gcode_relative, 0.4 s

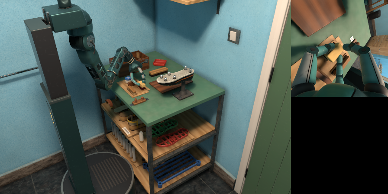R 450 62 59, 2 -70 -71, -85 -39 36, 29, tips 0 -23 153, 16 9 151, -23 13 152. Base. Camera -256 -1260 913, 40 73 -55, 86 -51 -5

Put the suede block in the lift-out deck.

G91 G1 X0.3 Y-1.6 Z-15.8 A-0.6 B0.0 C-0.1 S12.5
M100 (thumb) 0.0 2.2 -0.8
M100 (index) -3.7 -1.6 -1.5
M100 (middle) 4.1 -2.2 -1.4
